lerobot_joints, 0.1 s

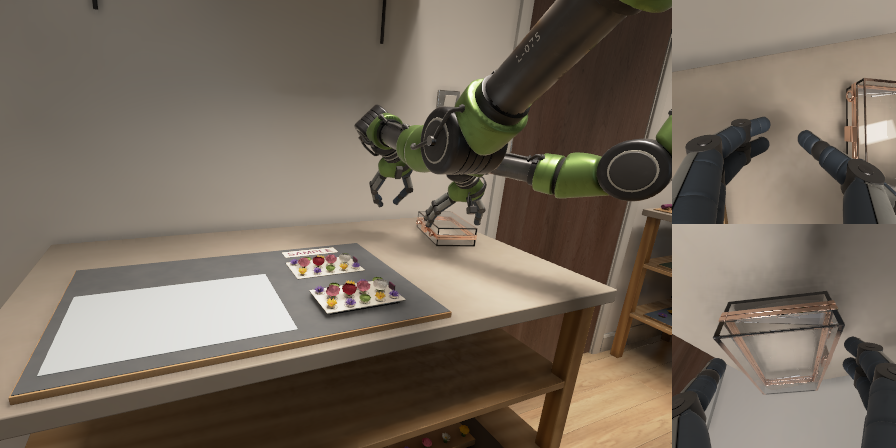R joints -26 35 60 -50 -101 -44, 708 -63 64, 50 -15 -85, 28 96 0, 121, tips 0 -70 145, 12 69 147, -12 69 147. L joints -3 43 54 45 -83 68, 794 95 109, 45 -12 -89, -26 -97 0, 28, tips 0 23 146, 12 -22 147, -12 -22 147. Torso joints 627. Base. Camera -140 607 337, 90 -35 -28, -35 -94 4
{"right_j1.pos": -25.9, "right_j2.pos": 35.2, "right_j3.pos": 59.9, "right_j4.pos": -49.6, "right_j5.pos": -100.9, "right_j6.pos": -43.5, "right_grip.pos": 96, "right_thumb_x.pos": 0.0, "right_thumb_y.pos": -69.7, "right_thumb_z.pos": 145.4, "right_index_x.pos": 11.5, "right_index_y.pos": 68.6, "right_index_z.pos": 146.6, "right_middle_x.pos": -11.5, "right_middle_y.pos": 68.6, "right_middle_z.pos": 146.6, "left_j1.pos": -2.8, "left_j2.pos": 43.2, "left_j3.pos": 54.5, "left_j4.pos": 45.1, "left_j5.pos": -83.1, "left_j6.pos": 67.7, "left_grip.pos": 22, "left_thumb_x.pos": 0.0, "left_thumb_y.pos": 22.9, "left_thumb_z.pos": 145.7, "left_index_x.pos": 11.5, "left_index_y.pos": -22.3, "left_index_z.pos": 146.9, "left_middle_x.pos": -11.5, "left_middle_y.pos": -22.1, "left_middle_z.pos": 146.9, "t1.pos": 626.5, "forward.pos": 0.0, "left.pos": 0.0, "turn_left.pos": 0.0}

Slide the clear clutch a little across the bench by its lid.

{"right_j1.pos": -25.3, "right_j2.pos": 36.7, "right_j3.pos": 54.7, "right_j4.pos": -49.1, "right_j5.pos": -97.9, "right_j6.pos": -41.0, "right_grip.pos": 96, "right_thumb_x.pos": 0.0, "right_thumb_y.pos": -69.8, "right_thumb_z.pos": 145.4, "right_index_x.pos": 11.5, "right_index_y.pos": 68.7, "right_index_z.pos": 146.5, "right_middle_x.pos": -11.5, "right_middle_y.pos": 68.7, "right_middle_z.pos": 146.5, "left_j1.pos": -2.8, "left_j2.pos": 43.2, "left_j3.pos": 54.5, "left_j4.pos": 45.1, "left_j5.pos": -83.1, "left_j6.pos": 67.7, "left_grip.pos": 23, "left_thumb_x.pos": 0.0, "left_thumb_y.pos": 22.4, "left_thumb_z.pos": 145.9, "left_index_x.pos": 11.5, "left_index_y.pos": -22.2, "left_index_z.pos": 146.9, "left_middle_x.pos": -11.5, "left_middle_y.pos": -22.1, "left_middle_z.pos": 146.8, "t1.pos": 626.5, "forward.pos": 0.0, "left.pos": 0.0, "turn_left.pos": 0.0}
